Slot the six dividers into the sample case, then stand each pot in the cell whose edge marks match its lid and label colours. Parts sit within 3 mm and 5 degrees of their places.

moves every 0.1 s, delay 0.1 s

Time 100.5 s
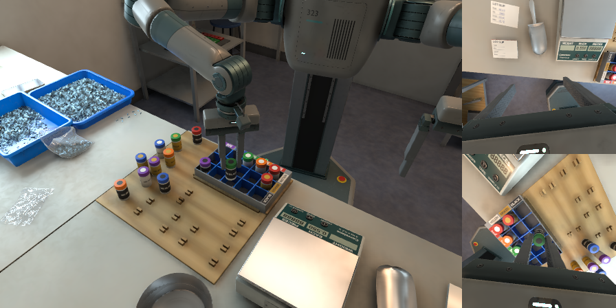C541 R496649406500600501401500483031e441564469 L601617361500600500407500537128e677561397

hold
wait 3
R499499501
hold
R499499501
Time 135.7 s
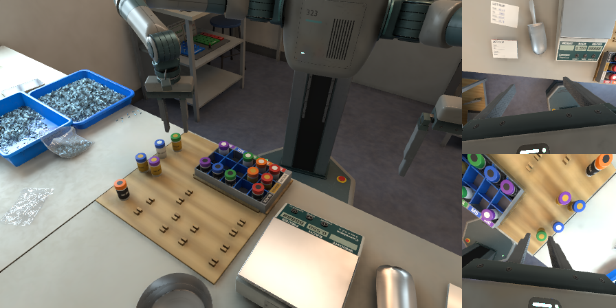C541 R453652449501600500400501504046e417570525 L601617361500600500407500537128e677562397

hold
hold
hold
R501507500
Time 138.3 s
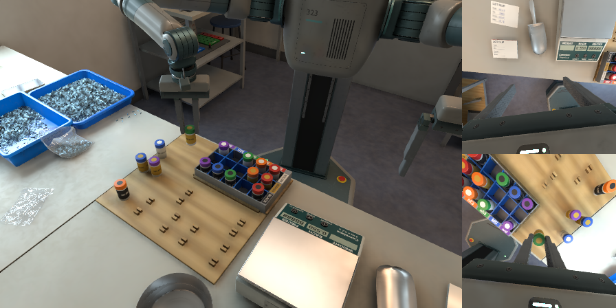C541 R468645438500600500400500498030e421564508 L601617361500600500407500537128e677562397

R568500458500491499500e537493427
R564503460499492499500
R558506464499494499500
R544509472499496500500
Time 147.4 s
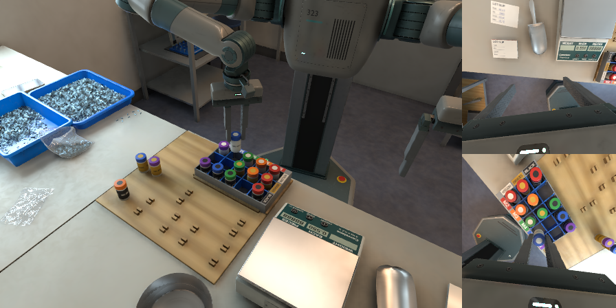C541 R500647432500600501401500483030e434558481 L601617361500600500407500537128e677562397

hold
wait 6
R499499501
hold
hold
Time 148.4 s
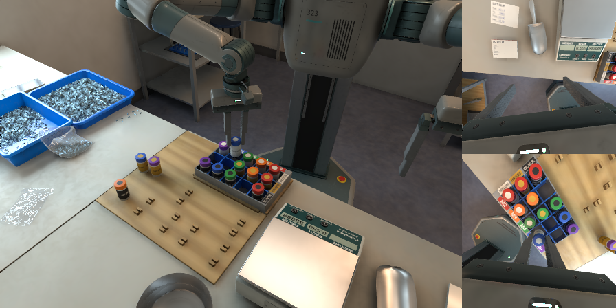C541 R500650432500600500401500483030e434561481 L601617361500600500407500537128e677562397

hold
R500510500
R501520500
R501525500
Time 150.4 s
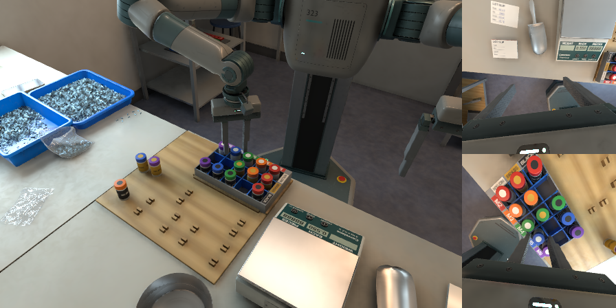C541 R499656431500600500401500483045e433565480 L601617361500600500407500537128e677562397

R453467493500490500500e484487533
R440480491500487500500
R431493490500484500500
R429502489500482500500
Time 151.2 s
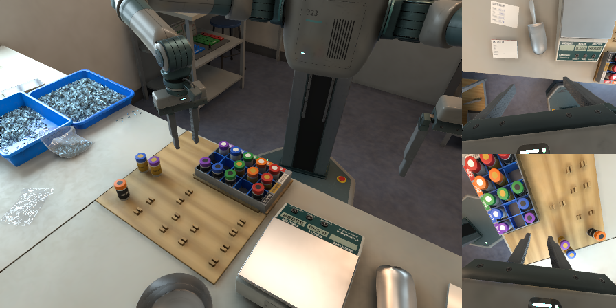C541 R461646425501600500412501453045e423565500 L601617361500600500407500537128e677562397

R447514492499489501500
R462514495499493501500
R479512497
R491509499
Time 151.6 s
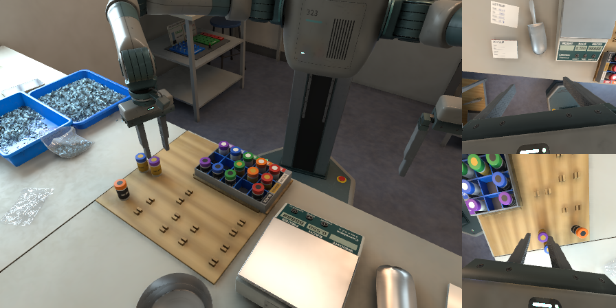C541 R442651422501600500419501441045e421569504 L601617361500600500407500537128e677561397

hold
R500502500
hold
hold
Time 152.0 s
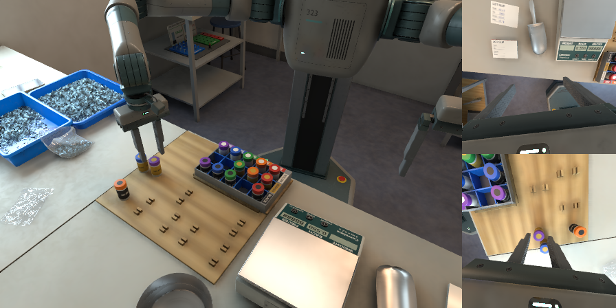C541 R439654422500600500420500440045e421570504 L601617361500600500407500537128e677561397

hold
R501499501
hold
hold
R502499501
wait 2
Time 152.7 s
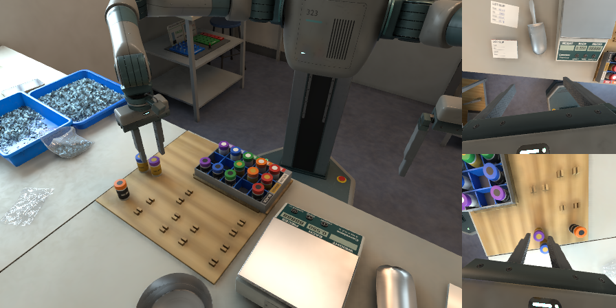C541 R440654422500600500420500440045e421570504 L601617361500600500407500537128e677561397

hold
R501507501
R501514501
R501518501
R500515500
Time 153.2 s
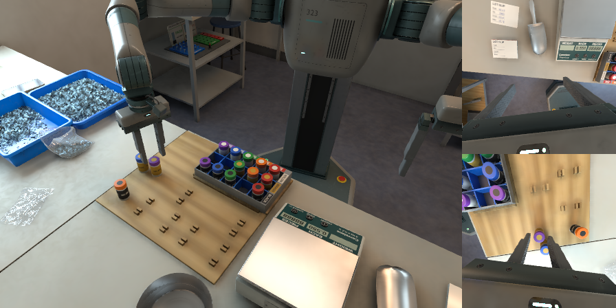C541 R440656422500600500420500440045e421571503 L601617361500600500407500537128e677561397

R500510501
R500505501
hold
R501500501
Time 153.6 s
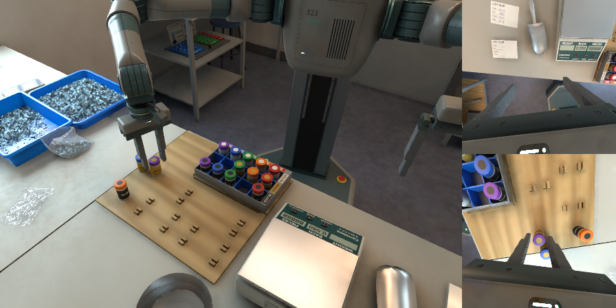C541 R440661422500600500420500440045e421573503 L601617361500600500407500537128e677561397

hold
hold
R500499501500500500460
R500499501500500500460
R500499501500500500460
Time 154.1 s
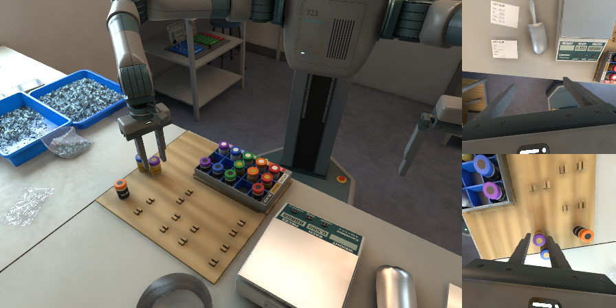C541 R440661422500600500420500440032e421573503 L601617361500600500407500537128e677561397

R501499500500500500490
R501491500500500500490
R502476501500500500490
R508458502500502500500e502481501
R518444504500506500500e503473502
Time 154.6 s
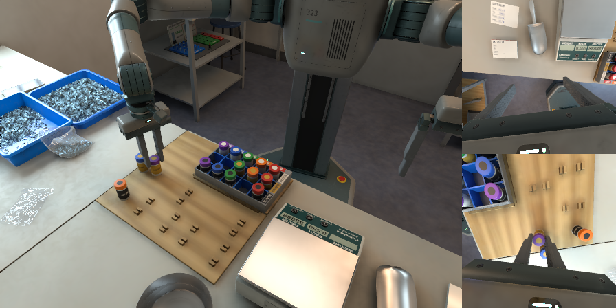C541 R440658421500600500420500440031e421572503 L601617361500600500407500537128e677562397

R534441507500512500500
R549448509500516500500
R562461512501520500500
R570475513501521500500
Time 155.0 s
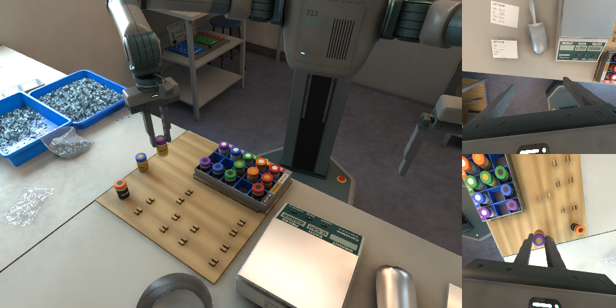C541 R449640423500600499413499450031e422563504 L601617361500600500407500537128e677562397

R572491513501521500500e513484475
R571509514501520499500e514491471
R559526512500517499500e512502471
R541539509500511499500e508513475
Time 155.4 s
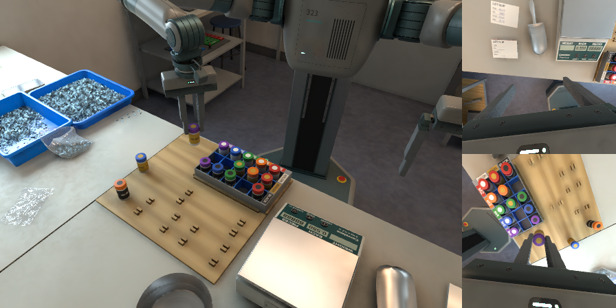C541 R473635427499600500404499473031e426557497 L601617361500600500407500537128e677561397

R523540505500506499500e504518482
R511533503e502517488
R504520502e501511494
hold
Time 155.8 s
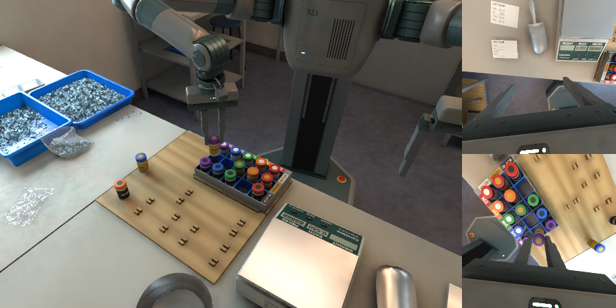C541 R484648429500600500401500483031e428561490 L601617361500600500407500537128e677562397

hold
hold
hold
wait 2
R499499500
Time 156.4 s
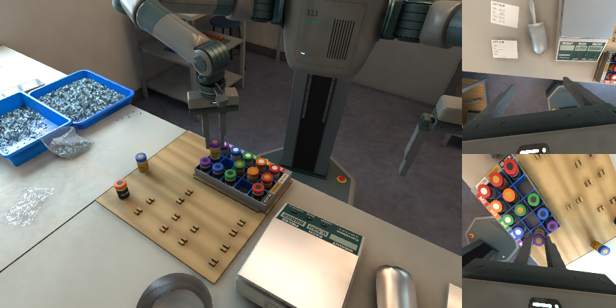C541 R484650429500600500401500483031e428562490 L601617361500600500407500537128e677562397

hold
hold
hold
R500510501
R500520501
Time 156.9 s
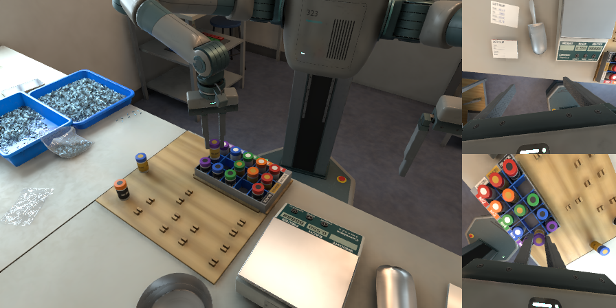C541 R484650429500600500401500483031e428562490 L601617361500600500407500537128e677562397

R500525501
R500521501
R500514501
R500508501
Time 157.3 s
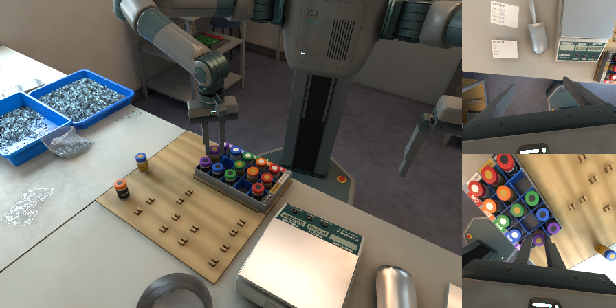C541 R484658429500600500401500483031e428567489 L601617361500600500407500537128e677562397

hold
R500501501500500500515
hold
hold
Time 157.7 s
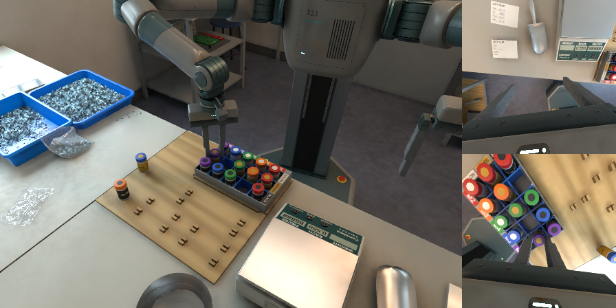C541 R484660429500600500401500483039e428568488 L601617361500600500407500537128e677562397

hold
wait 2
R499485501
R494470500
R478460499e495481517
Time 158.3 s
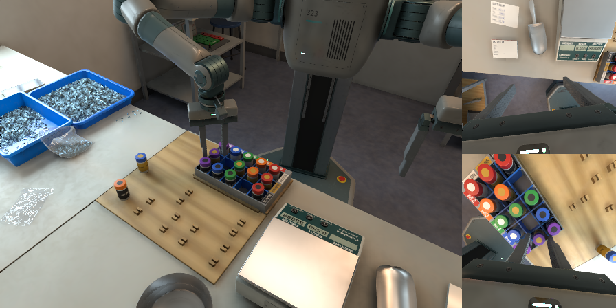C541 R484658429500600500401500483046e428568489 L601617361500600500407500537128e677562397

R460461498e490484527
R442473498e487494532
R432486497e487502531
R426498496e488508528
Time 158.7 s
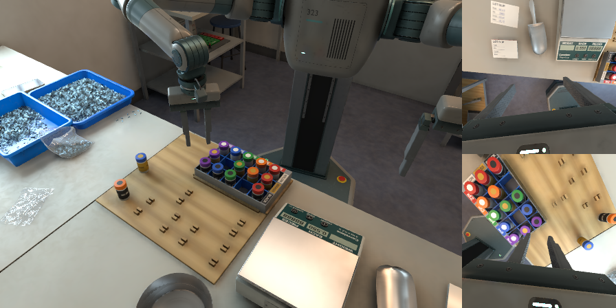C541 R470646428500600500401500483046e425562497 L601617361500600500407500537128e677561397

R425505496e490510524
R426510496e492513518
R429513496e494513513
R440514497e496511508
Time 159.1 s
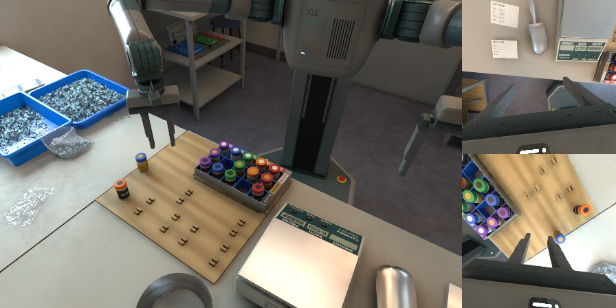C541 R444648426501600500402501483046e421565507 L601617361500600500407500537128e677562397

R455514498
R474512499
R488510500
hold
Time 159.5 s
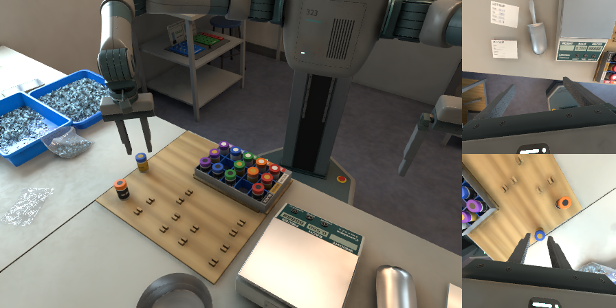C541 R429653425501600500401501483046e420569509 L601617361500600500407500537128e677561397

hold
hold
R501499500
hold
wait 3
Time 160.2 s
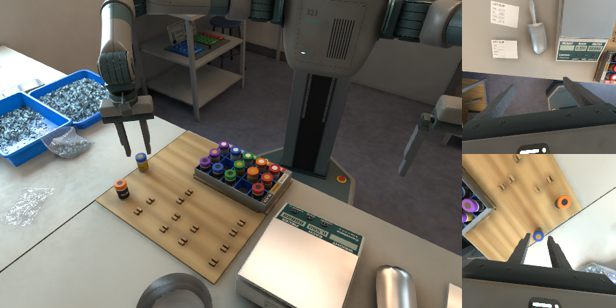C541 R429654425500600500401500483046e420570509 L601617361500600500407500537128e677561397

R502499501
hold
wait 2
R501506501
R501514501
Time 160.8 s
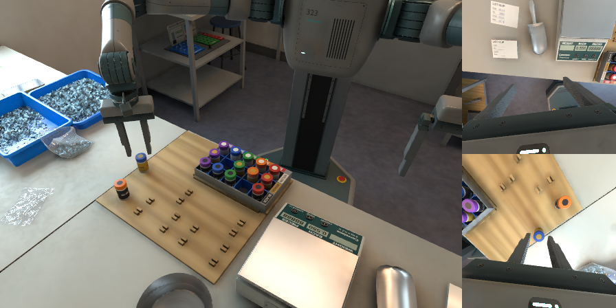C541 R429654425500600500401500483046e420570509 L601617361500600500407500537128e677561397

R501517501
R500515501
R500510501
R500506500
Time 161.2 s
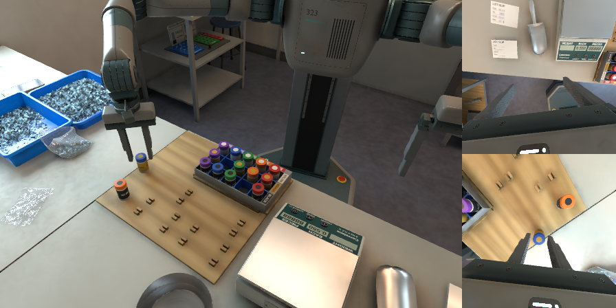C541 R429660425500600500401500483046e420572508 L601617361500600500407500537128e677561397

hold
hold
R501499501
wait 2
R501499501500501500460
